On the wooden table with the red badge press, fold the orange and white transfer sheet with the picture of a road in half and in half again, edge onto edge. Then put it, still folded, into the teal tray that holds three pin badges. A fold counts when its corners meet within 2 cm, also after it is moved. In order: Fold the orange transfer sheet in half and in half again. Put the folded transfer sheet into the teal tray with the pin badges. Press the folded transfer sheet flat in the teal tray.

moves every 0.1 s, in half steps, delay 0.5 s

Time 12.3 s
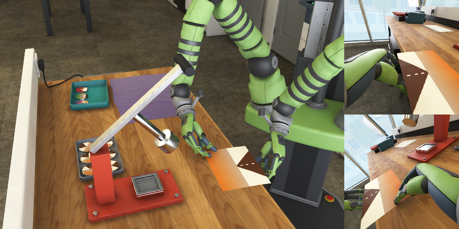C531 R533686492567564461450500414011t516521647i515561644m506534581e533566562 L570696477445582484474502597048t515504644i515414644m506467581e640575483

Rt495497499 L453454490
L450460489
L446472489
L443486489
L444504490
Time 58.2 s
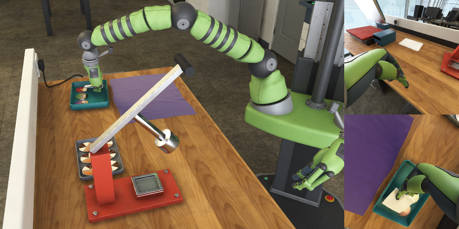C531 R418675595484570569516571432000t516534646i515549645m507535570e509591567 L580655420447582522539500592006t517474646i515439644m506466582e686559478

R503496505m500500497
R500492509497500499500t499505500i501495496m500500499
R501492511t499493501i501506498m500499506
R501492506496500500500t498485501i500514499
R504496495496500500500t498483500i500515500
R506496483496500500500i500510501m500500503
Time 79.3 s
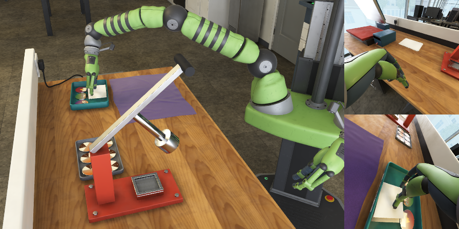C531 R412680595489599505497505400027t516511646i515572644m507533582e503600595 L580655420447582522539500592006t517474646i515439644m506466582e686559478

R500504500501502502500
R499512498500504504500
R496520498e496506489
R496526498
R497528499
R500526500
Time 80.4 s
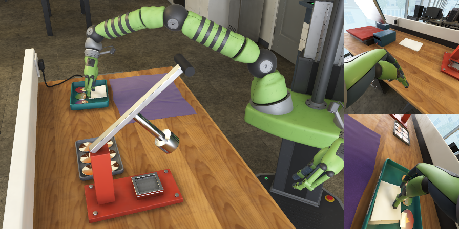C531 R410683594485599505493504400027t516511646i515571644m507533582e503599593 L580655420447582522539500592006t517474646i515439644m506466582e686559478

hold
R503496501i501502501
R504484502
R506470503501500497500t497501500
R511460503500496496500
R516458505501492493500t499500500
R521468504499488489500i499499500
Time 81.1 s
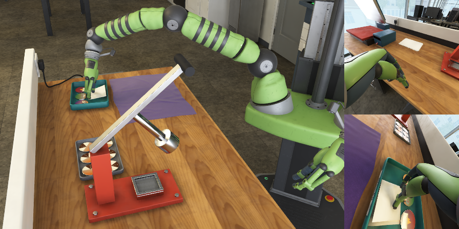C531 R410684594484599505493504400027t516510646i515570643m507533582e503600593 L580655420447582522539500592006t517474646i515439644m506466582e686559478

R517480506500490491500
hold
hold
hold
hold
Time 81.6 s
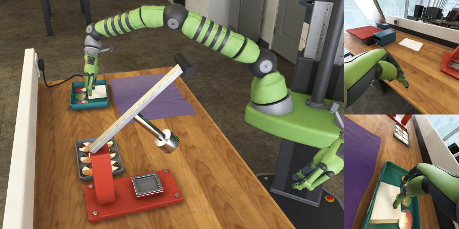C531 R411679595487599505496505400027t516511646i516572644m507533582e503599593 L580655420447582522539500592006t517474646i515439644m506466582e686559478

R506500494500494500500t498502500i500496500
R508504491500488500500t498508500i500494500
R512506484500482500500t498510500i500494500
R511508482498480501500t498504500i500494500
R511508482498478501500i500498500
R512508484498480501500t499504500i501495498m500499498
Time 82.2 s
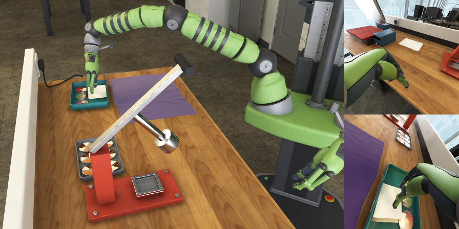C531 R413678595490599505499504400026t516511646i515571644m507533582e503600594 L580655420447582522539500592006t517474646i515439644m506466582e686559478

R510510490t499502499i500498499m500500501
R508514493500492500500i500497499m500499500
R505516497t499502500i500497500m500500498
R503520498t499501499i500500501m500499501
R503520501t499500499
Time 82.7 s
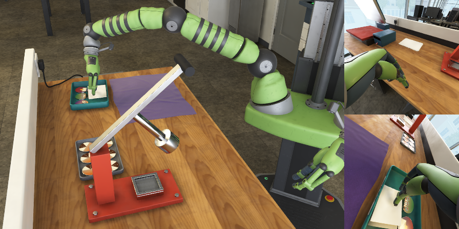C531 R414680592489599503511504401016t516517647i515563644m507534581e502601593 L580655420447582522539500592006t517474646i515439644m506466582e686559478

R503518501
R503512501m500499500 Lt499505499
hold
Rt498498500 Lt499505499
Rt497497500
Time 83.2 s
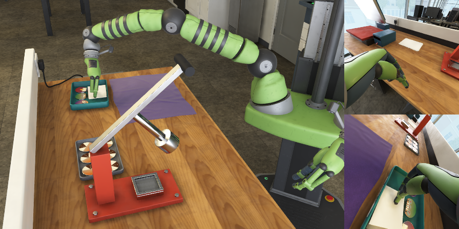C531 R415683591489599502516504401010t517522647i515560644m506534581e502603593 L580655420447582522539500592006t517474646i515439644m506466582e686559478

hold
hold
hold
Rt498499500
Rt499504500i500496500
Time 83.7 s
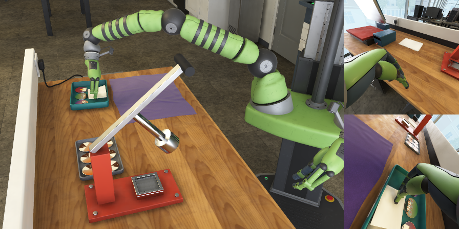C531 R415684591489599502515504401010t516522647i515561644m506534581e501603593 L580655420447582522539500592008t517475647i515439644m506466582e686559478

R503504501t500510500i501491497m501500498
R503504498t501524499i502479491m501500496
R503504494t501536497i503471486
R505504493t501529498i502478491m500500496
Rt500516498i500492498m500500496
Rt499508499i499498501
R503506498t500505499i500501502m500500496
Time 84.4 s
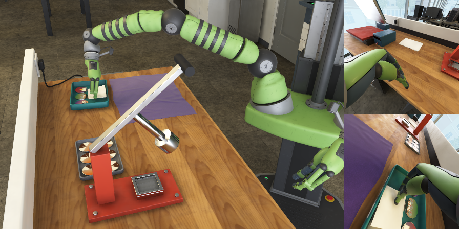C531 R415684591489599503515504401008t516522647i516557643m506534581e501603593 L580655420447582522539500592008t517475647i515439644m506466582e686559478

Rt500503500i500501502m500500496
Rt500502500i500501502
Rt499501500m501500496 Lt499504498
Rt499500500i499500501
Rm500499497
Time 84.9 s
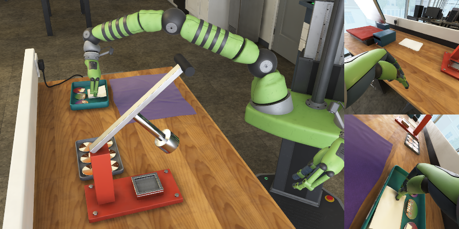C531 R415684590489599502515504401000t516533647i516545639m506536578e501603593 L580655420447582522539500592008t517475647i515439644m506466582e686559478

Rm500498498
R503502501i500501500m500498499
R504498502t499496500i500505500m501498500
R504494502t499491500i500510500m500498503
R504488502t499489500i500511501m500498504
R502480503t499490500i500508501
R502470503t499493500
R501464506t499497500
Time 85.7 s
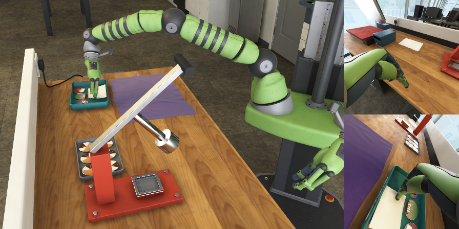C531 R415684590489599502516504401000t516533646i515548643m506536576e501603592 L580655420447582522539500592006t517474646i515439644m506466582e686559478

R500466509t499500500
R500472509
hold
R503488505
hold
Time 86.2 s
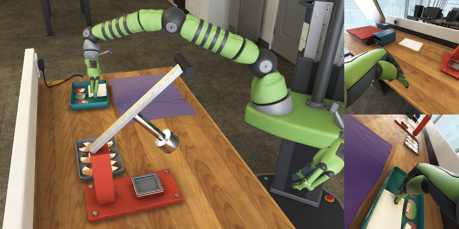C531 R415682590489599502515504401011t516521647i515560644m506533580e502602593 L580655420447582522539500592006t517474646i515439644m506466582e686559478

Rm500500501
Rt499500499
hold
R503498510500498500500
R506502536503496498500
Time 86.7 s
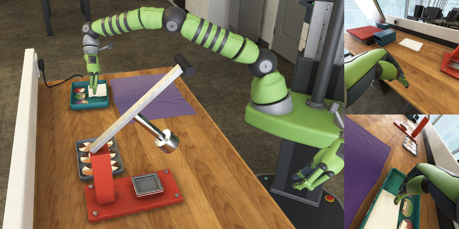C531 R415678591489599502516504401011t516521647i515561644m506533580e502602594 L580655420447582522539500592006t517474646i515439644m506466582e686559478

R508506562504496495500m500500501
R510508579505494493500
R509512577505494493500
R507520558m500500502
R506528536
R505530518
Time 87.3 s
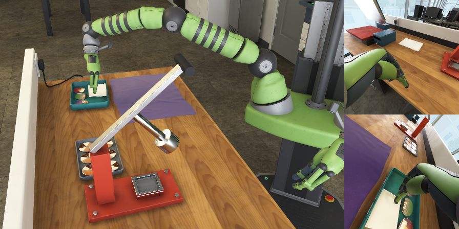C531 R415678593489599502516504401009t517523647i515561644m506533581e502602594 L580655420447582522539500592006t517474646i515439644m506466582e686559478

R504526507m500500501
R498516501 Lt498506499
R495506498
R492500498m501500500
R493500499t498497500 Lt499504499
